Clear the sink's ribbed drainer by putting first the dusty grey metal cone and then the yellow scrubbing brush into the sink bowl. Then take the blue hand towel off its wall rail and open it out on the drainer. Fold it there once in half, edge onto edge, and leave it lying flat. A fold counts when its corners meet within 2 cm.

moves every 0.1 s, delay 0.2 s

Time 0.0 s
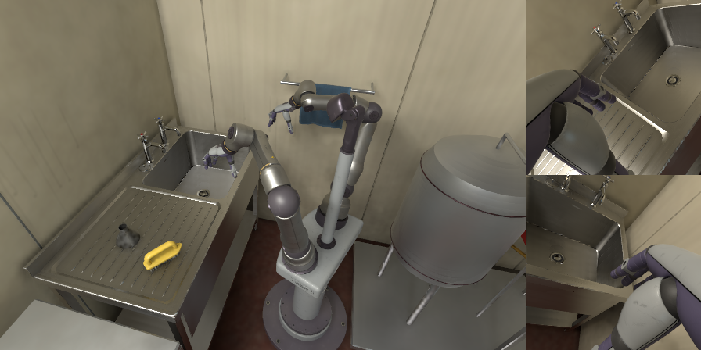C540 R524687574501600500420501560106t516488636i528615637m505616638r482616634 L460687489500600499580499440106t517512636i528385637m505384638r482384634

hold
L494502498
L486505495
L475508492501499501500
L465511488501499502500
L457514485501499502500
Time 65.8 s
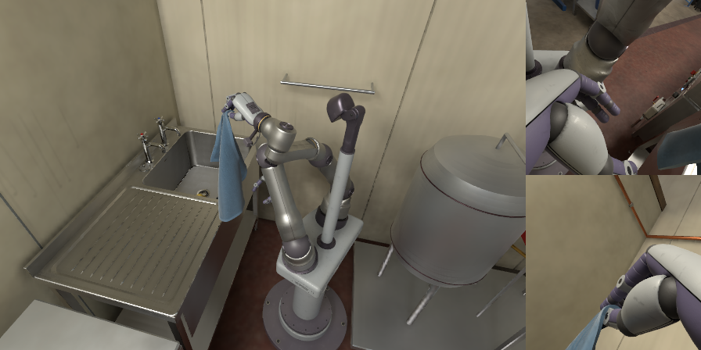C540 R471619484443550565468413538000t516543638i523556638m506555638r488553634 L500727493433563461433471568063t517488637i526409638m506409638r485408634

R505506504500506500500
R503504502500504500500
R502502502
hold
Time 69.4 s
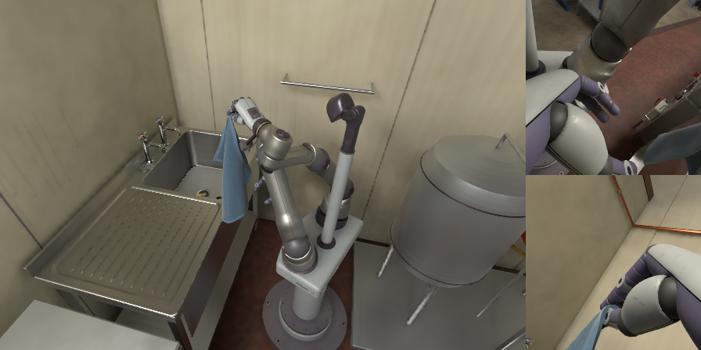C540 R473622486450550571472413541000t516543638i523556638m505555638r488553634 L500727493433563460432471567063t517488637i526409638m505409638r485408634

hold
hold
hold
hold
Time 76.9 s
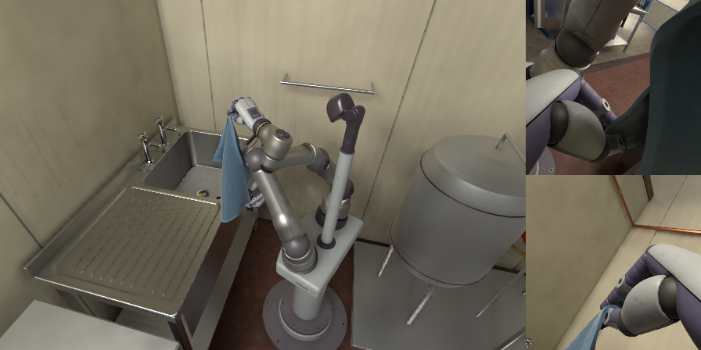C540 R473622486450550571472413541000t516543638i523556638m506555638r488553634 L484731483436557449433490573000t516457638i523442639m505444638r488447634

hold
hold
hold
hold
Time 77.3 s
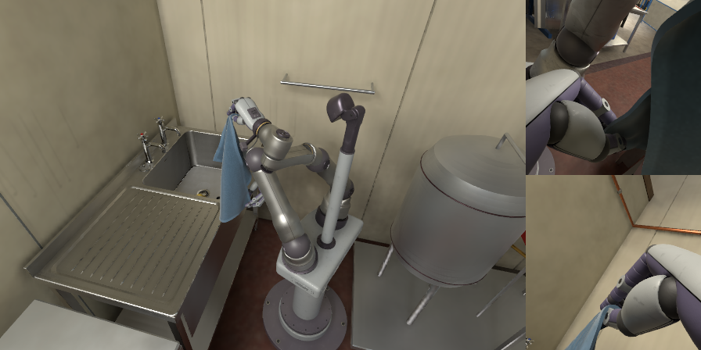C540 R473622486450550571472413541000t516543638i523556638m506555638r488553634 L484731483436557449433490573000t516457637i523442639m506444637r488447634

hold
hold
hold
hold
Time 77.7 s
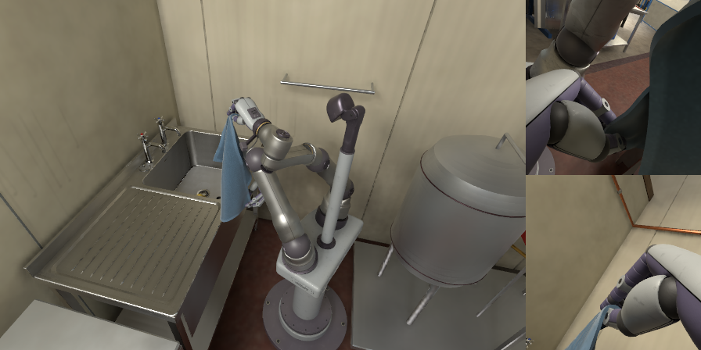C540 R473622486450550571472413541000t516543638i523556638m505555638r488553634 L484731483436557449433490573000t516457637i523442639m506444637r488447634

hold
R497499503498498500500 L500498500502501500500
R493498505497495499500 L499496499504501500500
R489496507495492499500 L499493499506502500500
R485495508494489499500 L498492499508503499500
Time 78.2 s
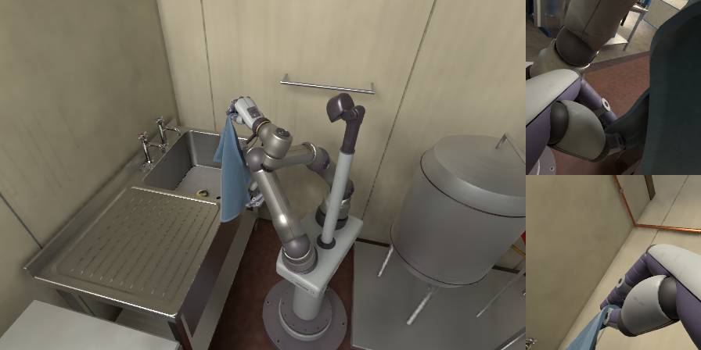C540 R471621487447552566469415542000t516543638i523556638m505555638r488553634 L484730483435559452434487574000t516457637i523442639m505444637r488447634

R482494510493487499500 L498489498510504499500
R479494512492485499500 L497487497512505499500
R478494510492484499500 L496486496513507499500
R479494509492484500500 L496486496513508498500
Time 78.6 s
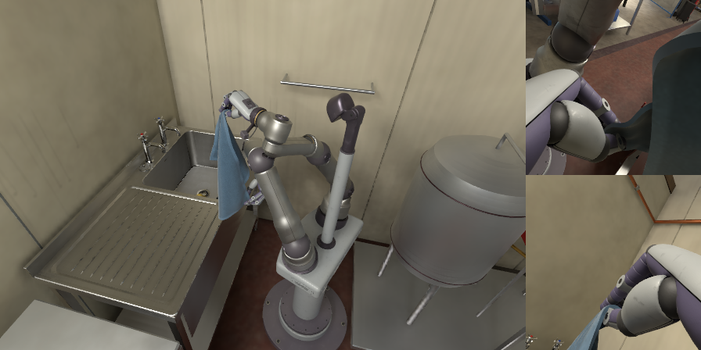C540 R462619491436560548459420544000t516543638i523556638m505555638r488553634 L483725483433566466439476575000t516457637i523442639m505444637r488447634

R479495507492484501500 L495486494514509498500
R480495507492485502500 L493486493515510499500
R482496505493486502500 L492487492514511500500
R483497506494487503500 L491487491514511500500
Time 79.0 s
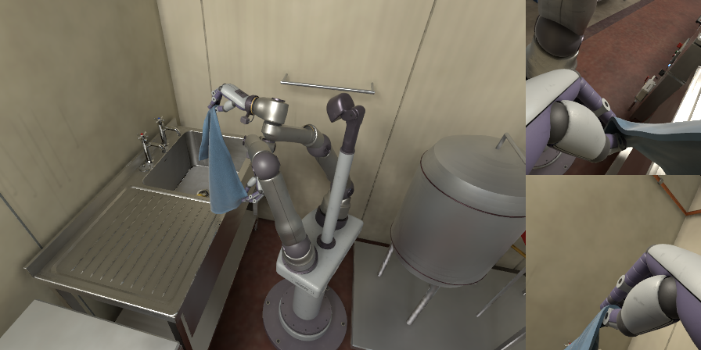C540 R454618492428563528450425543000t516543638i523556638m506555638r488553634 L481720481431572488447462576000t516457637i523443639m506444637r488447634

R483499505495489503500 L489487490513512501500
R483501505496490502500 L487488489513513502500
R484503505497491502500 L487489488511513503500
R485504507498493502500 L485489488510514504500
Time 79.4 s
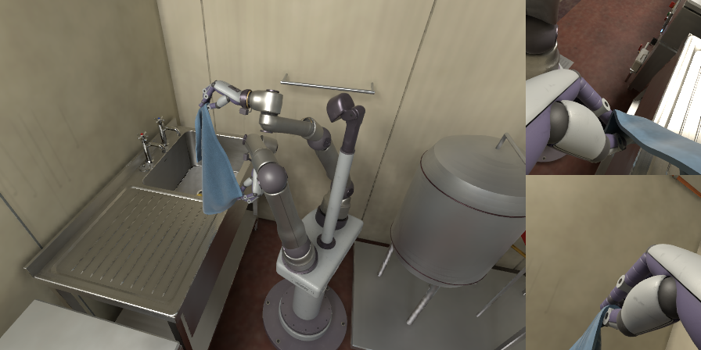C540 R446618494423562511446426540000t516543638i523556638m506555638r488553634 L476715478430570515462446575000t516457637i523443639m506444637r488447634

R484507506498494502500 L482490487510514505500
R485508506499495502500 L481491485508514507500
R485510507500496501500 L480490484506514509500
R485511507500496500500 L480490484504514510500
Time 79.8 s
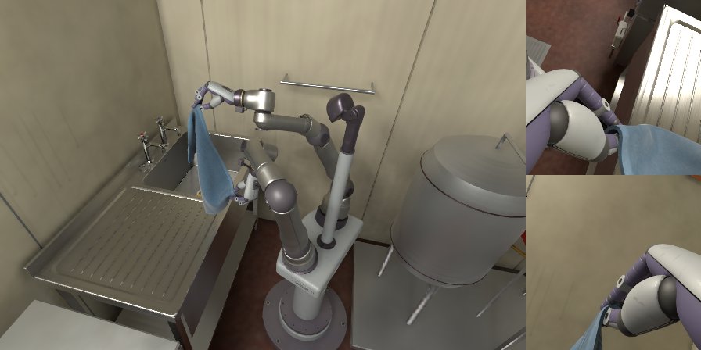C540 R439621497420560501444425536000t516543638i523556638m505555638r488553634 L467709473431559542486432572000t516456637i523443639m505444637r488447634

R485513507501497500500 L478489483503513512500
R487514508501498500500 L478489482501512513500
R488515507502498500500 L478489481498511514500
R488515507502499500500 L478489481496511514500
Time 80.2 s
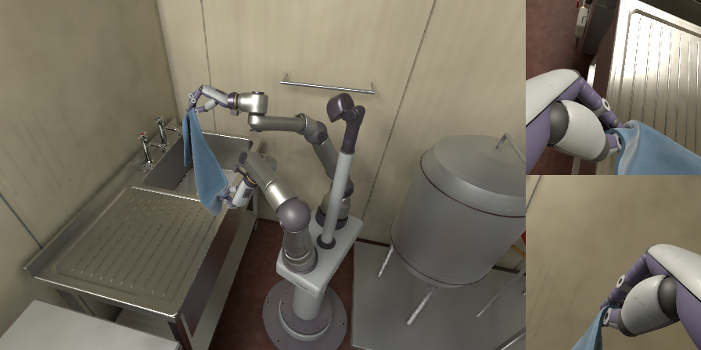C540 R433626499420560499443425533000t516543638i523556638m506555638r488553634 L459704467431546556510429570000t516456637i523443639m506444637r488447634

R488516506502499499500 L479490481494510514500
R488517505503499499500 L480490480493508514500
R490516505503500499500 L480490481491507513500
R490516505502500499500 L481489481490507513500
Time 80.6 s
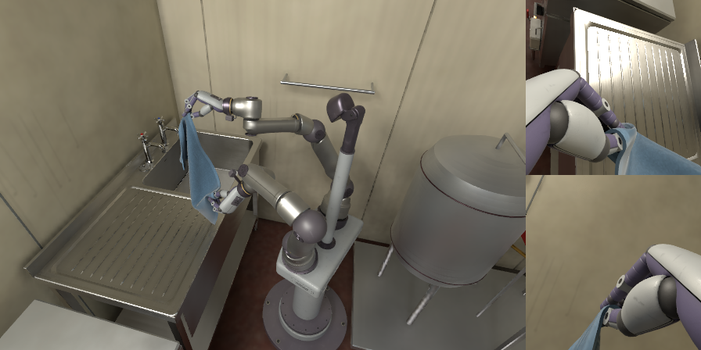C540 R428633502421561500442424529000t516543638i523556638m506555638r488553634 L450699459432536563535440572000t516456637i523443639m506445637r488447634

R490515505502500499500 L482490482489507513500
R491515504503500499500 L483491482488506512500
R491516504503500499500 L482491482487505511500
R492515504503500499500 L483491483486505511500
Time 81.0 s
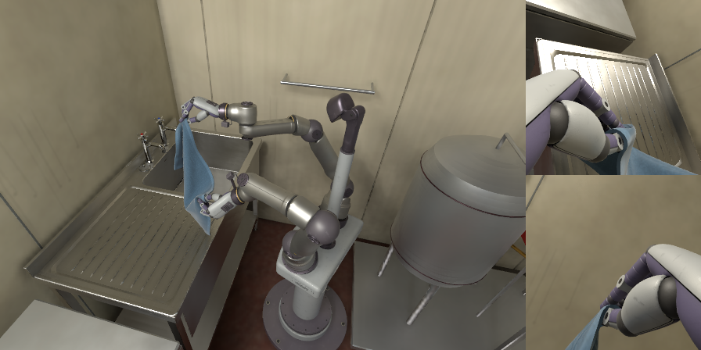C540 R424640504422562502441424527000t516543638i523556638m506555638r488553634 L442695451432534565553461576000t516456637i523443639m506445637r488447634

R492516504503500499500 L483492484485505510500
R492516504502500499500 L483492484485505509500
R491516503502500499500 L483493484485505509500
R491515503503500499500 L483493484484505508500
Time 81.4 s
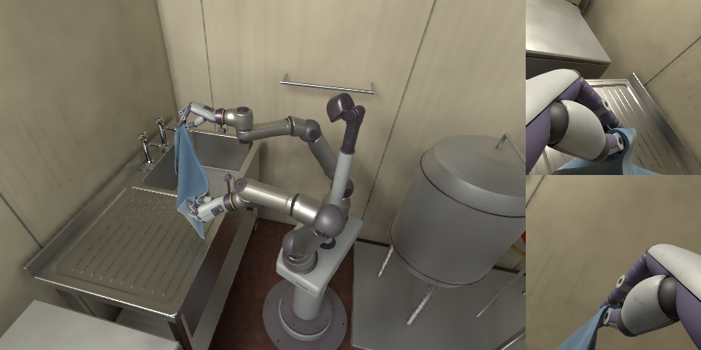C540 R420647506423563505439424524000t516543638i523556638m506555638r488553634 L434691443432539562564490576000t516456637i523443639m506445637r488447634

R491516503503500499500 L482494484484505507500
R491516503502500499500 L482495485484505506500
R491516503502501499500 L482496485483506506500
R491517503502501499500 L480497485483506505500
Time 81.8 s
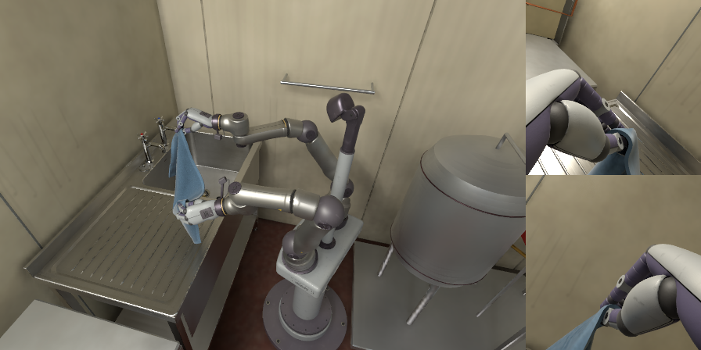C540 R416653507424564508438424521000t516543638i523556638m505555638r488553634 L427689437432545558569512571000t516456637i523443639m505445637r488447634

R491517503502500499500 L479497484483506504500
R490517503502500499500 L478498484483506504500
R489518503502500499500 L477499484483506503500
R489519503502500499500 L476501484483506502500
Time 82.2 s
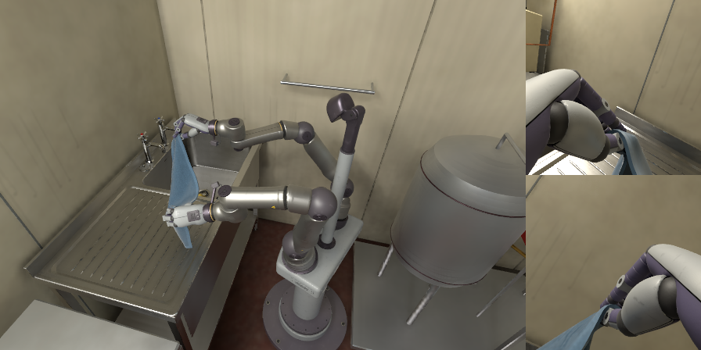C540 R412661509425565510438424519000t516543638i523556638m506555638r488553634 L418689430435555552574534558000t517456637i523443639m506445637r488447634

R489518504502501500500 L475501483484507502500
R488519502502501499500 L472502483484508501500
R487520503502500499500 L470503483483508501500
R487521504502500499500 L469503483483507500500
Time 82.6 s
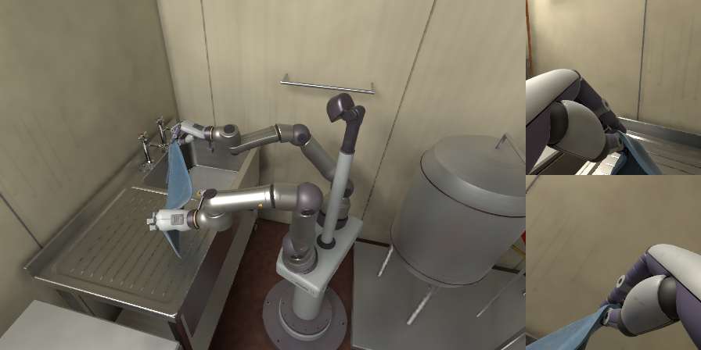C540 R407669510425565513437424518000t516543638i523556638m505555638r488553634 L407690423439566544579548539000t517456637i523443639m506445637r488447634

R486521505 L467504483484508500500
R485522503501501500500 L464505483484508499500
R484523504502501500500 L461506484484508499500
R484523504502501500500 L460505486485508499500
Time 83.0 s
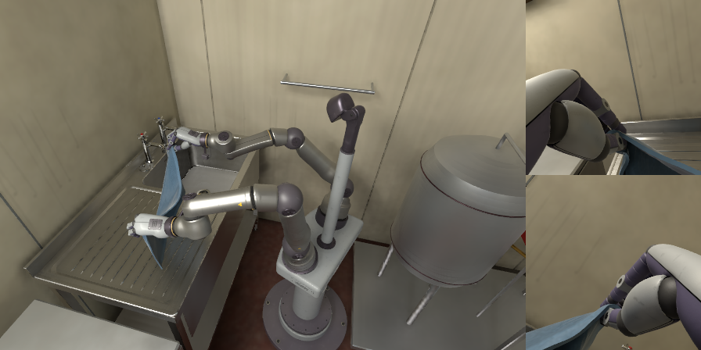C540 R401678512426566515436425516000t516543638i523556638m506555638r488553634 L393693414444576533583554516000t517456637i523443639m505445637r488447634

R484523504501501500500 L459505488486508499500
R484521504 L460503491486507499500
R484520505501501500500 L462502495488506500500
R486517504 L466501498490506500500
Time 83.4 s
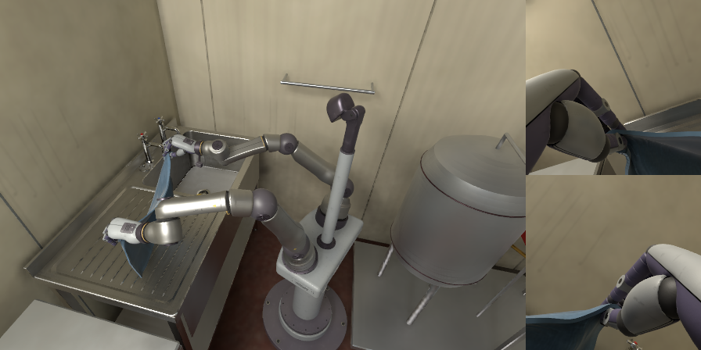C540 R394689514426565517437424516000t516543638i523556638m506555638r488553634 L373696408450584521585552491000t517456637i523443639m506445637r488447634

R489515503500501501500 L470501500492505500500
R492511503500501501500 L476500501494503501500
R493508502501501501500 L483499501495502501500
R495505501 L488499502497501500500
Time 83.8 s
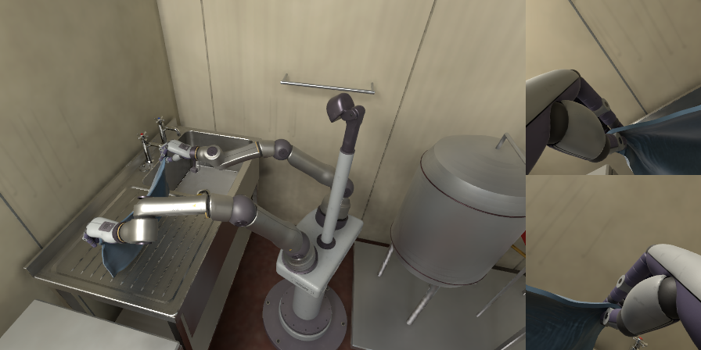C540 R389695516426565519437424516000t516543638i523556638m506555638r488553634 L363696408452586515584550480000t517456637i523443639m505445637r488447634

L494499502
R499501500
L500499499500500501500
hold
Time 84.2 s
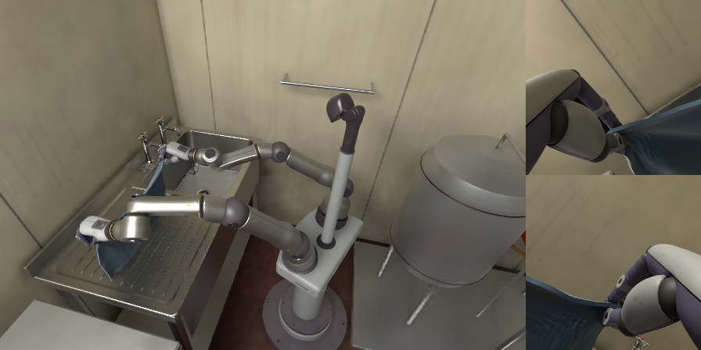C540 R388696516426564520438423516000t516543638i523556639m506555638r488553634 L359696408452587513584550478000t517456637i523443639m505445637r488447634

hold
hold
hold
hold
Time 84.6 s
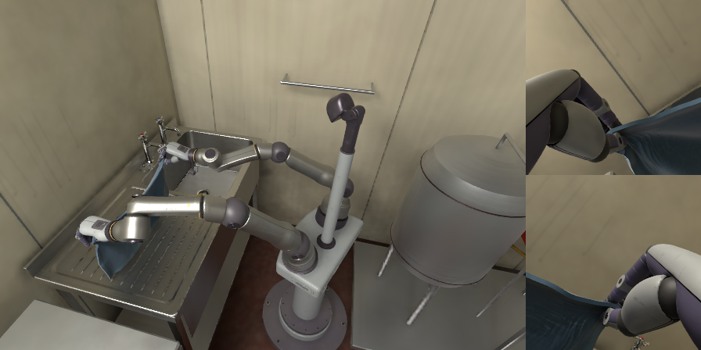C540 R388696516426564520438423516000t516543638i523556639m506555638r488553634 L359696408451586513584550478000t517456637i523443639m505445637r488447634

hold
hold
hold
hold
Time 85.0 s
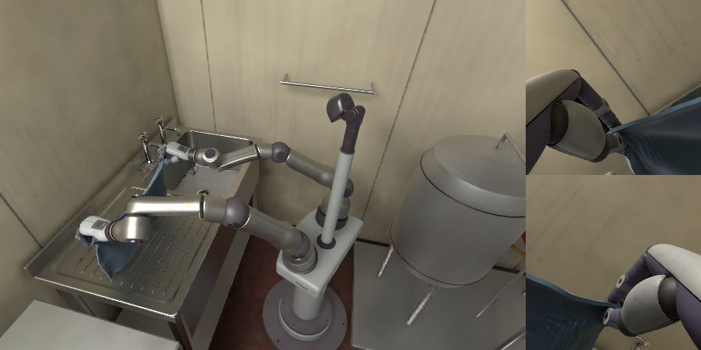C540 R388696516426564520438423516000t516543638i523556639m505555638r488553634 L359696408451586513584550478000t517456637i523443639m506445637r488447634

hold
hold
hold
hold
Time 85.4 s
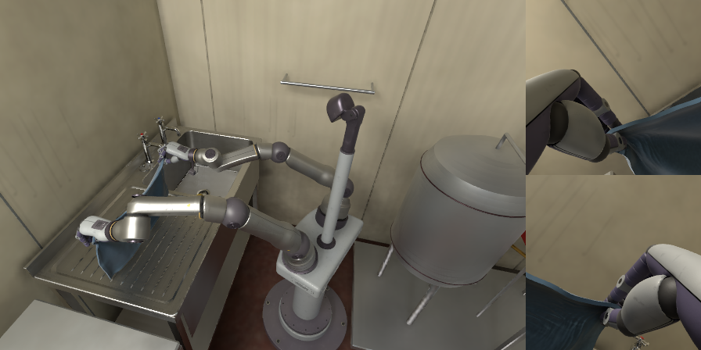C540 R388696516426564520438423516000t516543638i523556639m505555638r488553634 L359696408451586513584550478000t517456637i523443639m505445637r488447634

hold
hold
hold
hold
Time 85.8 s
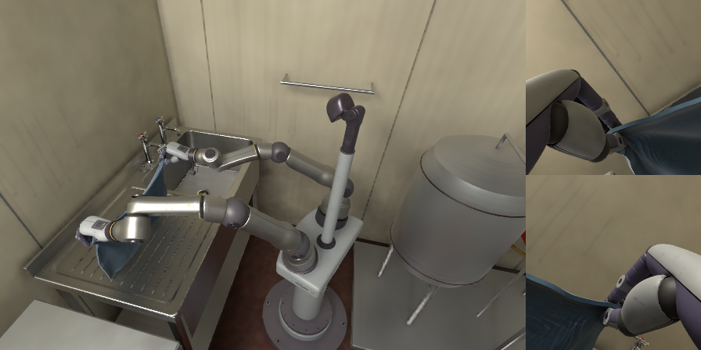C540 R388696516426564520438423516000t516543638i523556638m505555638r488553634 L359696408451586513584550478000t517456637i523443639m506445637r488447634

hold
hold
hold
R502507500499500498500 L502507500500500499500
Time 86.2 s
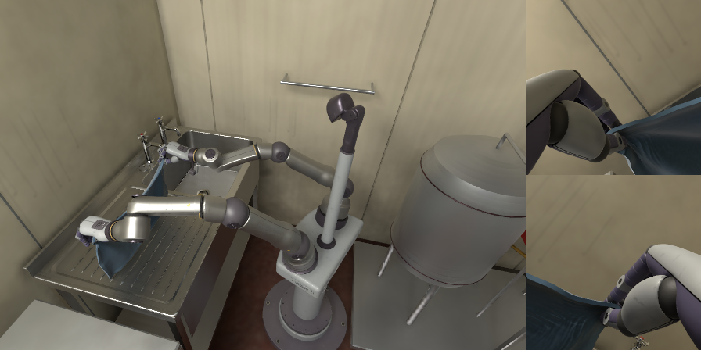C540 R388696516426564520438423516000t516543638i523556638m505555638r488553634 L359696408451586513584550478000t517456637i523443639m505445637r488447634

R504514499498500495500 L504515499499500498500
R508521499498500493500 L508522497499500498500
R512526497498500492500 L512526495499500497500
R517531496498500490500 L517532493499500496500
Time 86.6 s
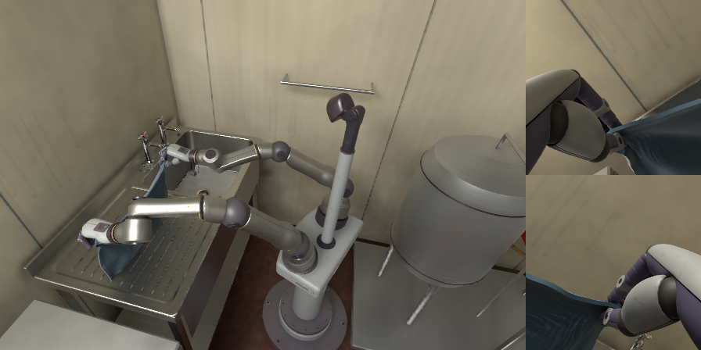C540 R391703515431570518432429518000t516543638i523556638m505555638r488553634 L362703407454588512585548478000t517456637i523443639m506445637r488447634

R521533495497500488500 L521536493499501496500
R525535494497500487500 L526536492499501496500
R527534493497500486500 L528535491499500495500
R529534493497500486500 L530535491499500495500
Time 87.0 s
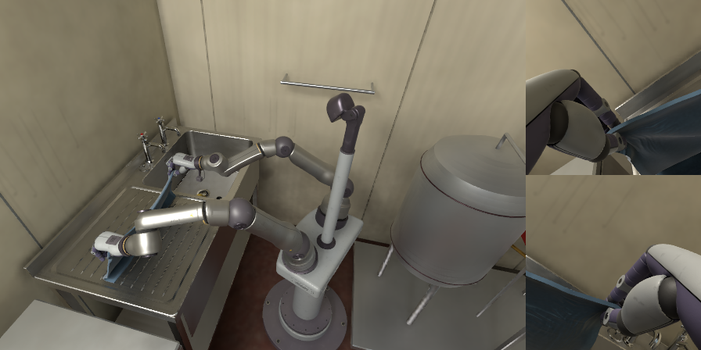C540 R399717513442580515423440520000t516543638i523556638m505555638r488553634 L370717404458590511587544477000t517456637i523443639m505445637r488447634

R529534493497500487500 L530535491499500495500
R529533493497500487500 L530534491498500494500
R529530493496500487500 L530532492498500493500
R530529492496500487500 L531529492498500492500
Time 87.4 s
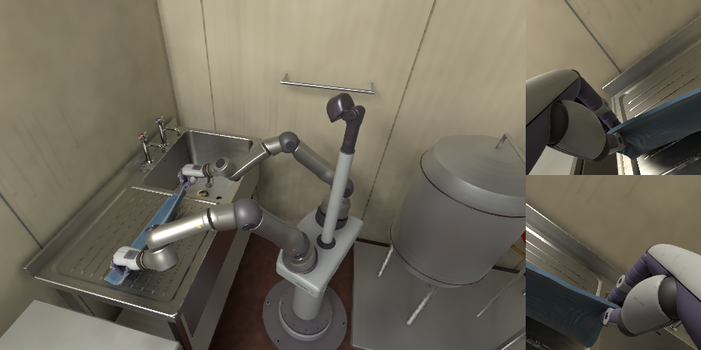C540 R414733509461591510412459523000t516543638i523556638m506555638r488553634 L385734400466593509590536476000t517456637i523443639m506445637r488447634

R529527492497500487500 L530527491498500491500
R529525492498500488500 L529525492497501490500
R529523493498500488500 L529523492497501489500
R525520494498501490500 L525520493498500490500
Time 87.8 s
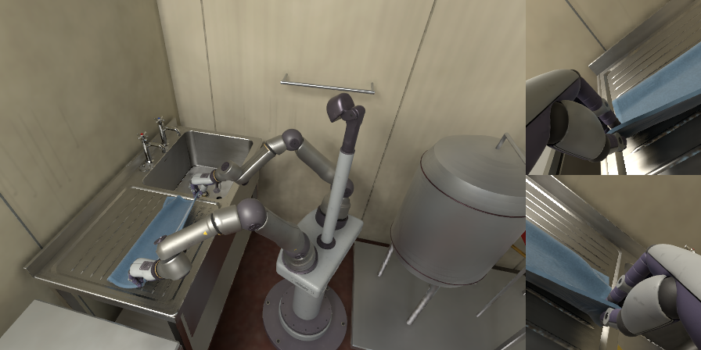C540 R428745506478597506406477525000t516543638i523556638m505555638r488553634 L399745397478597506594523475000t517456637i523443639m506445637r488447634

R521520494498500491500 L521520494498500492500
R517517496498500493500 L517517496498500494500
R512513497499500495500 L512513497498500495500
R508509498499500497500 L507509498499500496500
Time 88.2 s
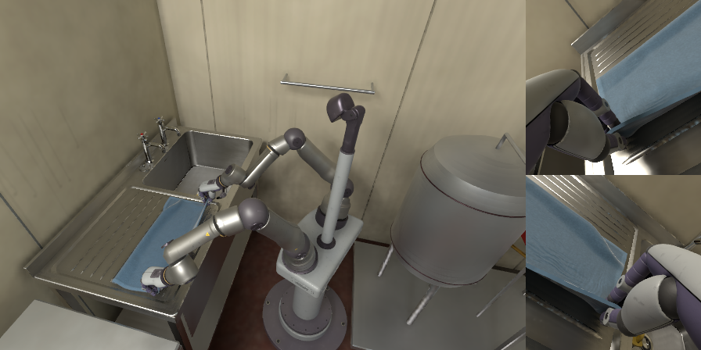C540 R436752504488599503404488525000t516543638i523556638m506555638r488553634 L407752394488599503596513475000t517456637i523443639m505445637r488447634

R505506499499500498500 L505507499
R502503500
hold
hold
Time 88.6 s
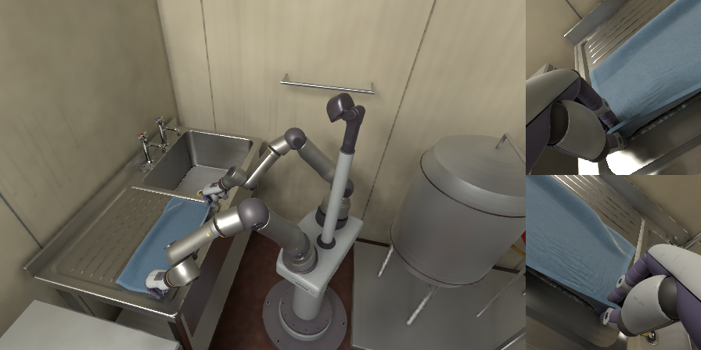C540 R439755503491600502404491526000t516543638i523556638m505555638r488553634 L409754394491600503596510475000t517456637i523442639m506445637r488447634

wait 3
R500497500 L501499500
R500493500t504531486m500492495 L501494500m500507497
R500494500t502520491i499492497m500499497r499506500 L500494500t502481492i499510496m500500499r499494501
Rt501498498i501506500m500510500r499513500 L499497500t500503498i501494499m500489500r499486501
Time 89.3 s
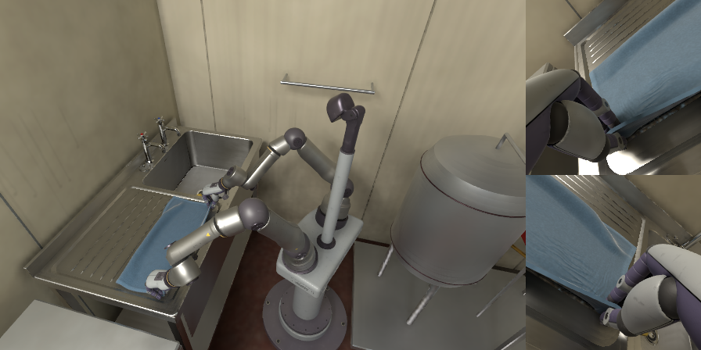C540 R439754503492600502404491525000t516543638i523556638m506555638r488553634 L410754394491600503596509475000t517456637i523442639m506445637r488447634

Rt501487499i502516499m500515500r498525502 Lt500514499i502483499m500479501r498482501
Rt500481500i502518500m500520501r498517500 Lt500519500i502481500m500481501r498482499
Rt500483501i501515500m500514500r499510499 Lt500517501i501485500m500487501r499489499
Rt499492500i501507499r500503498 Lt500508501i501495500m500496500r499493499
